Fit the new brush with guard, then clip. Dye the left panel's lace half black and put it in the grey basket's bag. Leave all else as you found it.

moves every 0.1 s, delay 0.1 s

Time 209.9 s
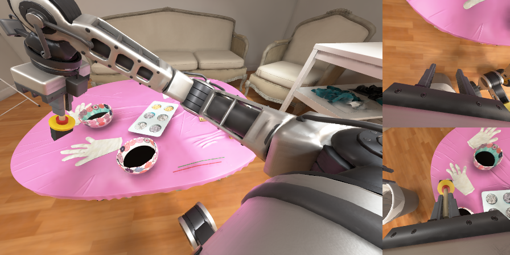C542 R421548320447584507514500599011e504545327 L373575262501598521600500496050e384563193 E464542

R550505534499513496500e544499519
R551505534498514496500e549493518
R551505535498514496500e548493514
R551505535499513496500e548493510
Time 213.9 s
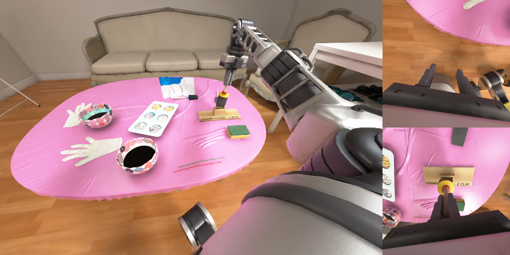C542 R543569402490599493594512533011e559531337 L373575262501598521600500496050e384563193 E464542

R502506500
R504503500
hold
hold
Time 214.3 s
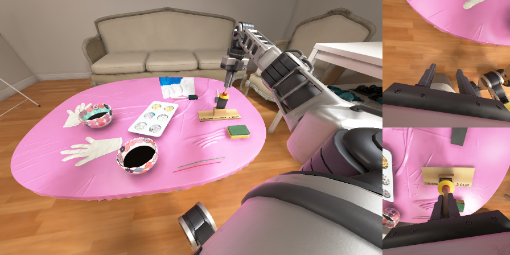C542 R545571402489599492594513533011e560532337 L373575262501598521600500496050e384563193 E464542

R497503500500500497500
R493507500501500494500
R492511499501500493500
R493513499501500494500
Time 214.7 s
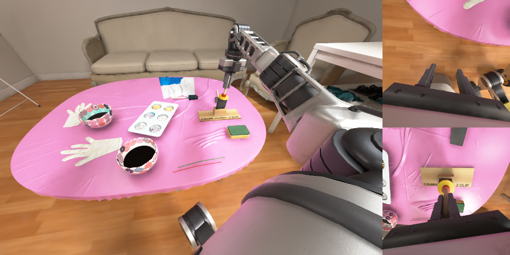C542 R543573402494600493594508533011e559533337 L373575262501598521600500496050e384563193 E464542

R493515499500500495500
R494516499500500495500
R497514500
R499511500
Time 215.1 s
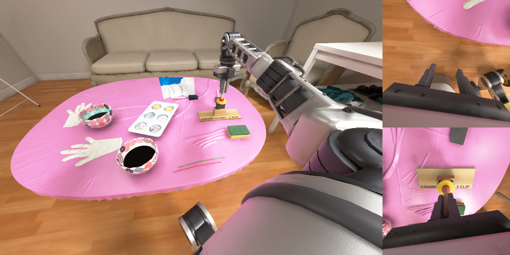C542 R540579402501600493594501533011e558536337 L373575262501598521600500496050e384563193 E464542

hold
hold
R500500500
hold
